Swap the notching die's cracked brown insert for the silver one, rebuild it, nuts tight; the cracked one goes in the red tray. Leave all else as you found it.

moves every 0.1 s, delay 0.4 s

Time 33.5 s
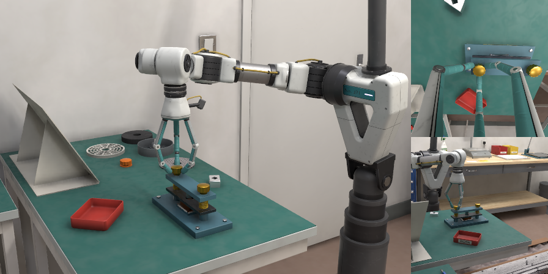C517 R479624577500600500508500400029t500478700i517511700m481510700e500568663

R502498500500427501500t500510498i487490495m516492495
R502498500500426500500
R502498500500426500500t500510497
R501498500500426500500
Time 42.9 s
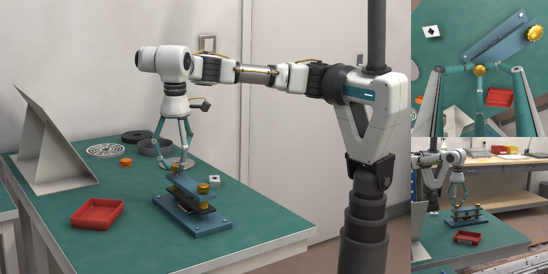C517 R479623577500600500444500417026t500481698i517510699m484510699e500569662

R502485500
R504479501500502500500
R508475502500507500500
R511480504500515500500t500511496i485492494
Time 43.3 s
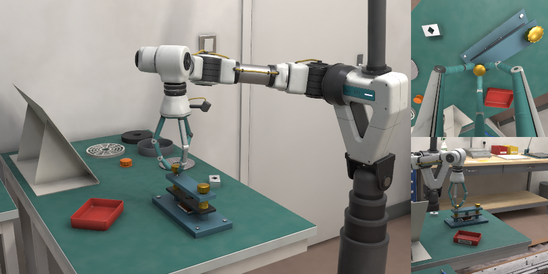C517 R479623577500600500445500416026t500481699i517510699m484510699e500570662

R514488505500525500500t500513496i483490494m516490494
R516498506500534500500t500514495i481489493m518489493
R519505507500539500500t500515495i481488492m520488492
R520510507500541500500e498504512
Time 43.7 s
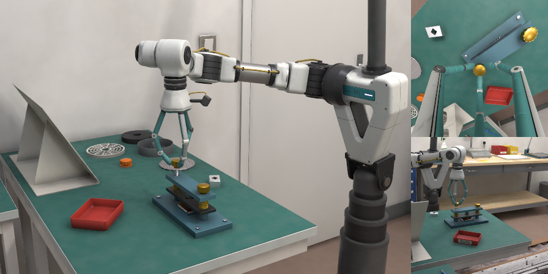C517 R480618578500600500443500418026t500481699i517510699m484510699e500567662

R521512508500542500500
R521514508500542499500
R522515508500542499500
R522517508500542499500
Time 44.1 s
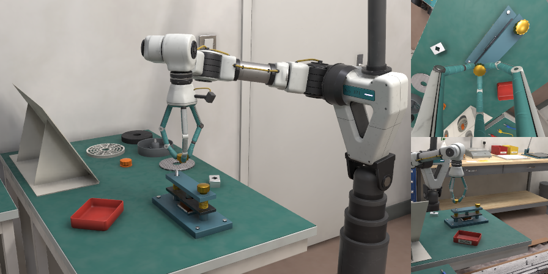C517 R484616579500600499420499439026t500481698i517510699m484510699e500567664

R522517508500543500500
R522519508500543500500
R522520508500543500500
R522521508500542499500
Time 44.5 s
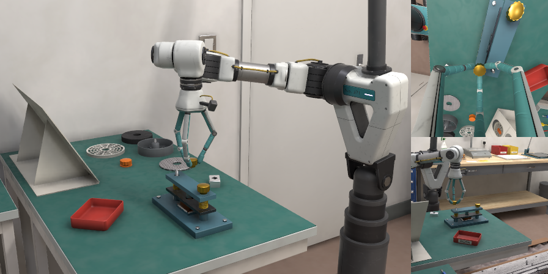C517 R490621582500600500402500481026t500481698i517510699m484510699e499568668

R522521507500542499500
R522522508500542499500
R521522507500542500500
R519522507500538500500e500507508
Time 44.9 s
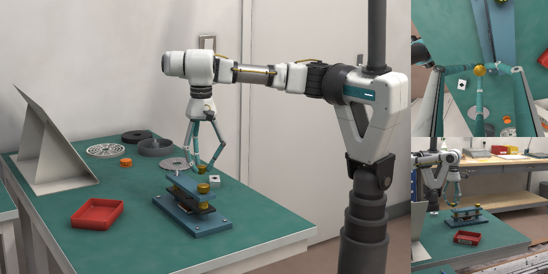C517 R497627585500600500404500527026t500481698i517510699m484510699e499572672

R517523506500531500500e500508507
R512523504500522500500
R507523502
R504522501
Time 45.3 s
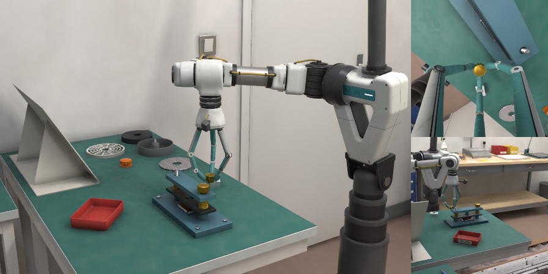C517 R503634587500600499426500567026t500481698i517510699m484510699e499575675

R502519500
R502514500
hold
hold
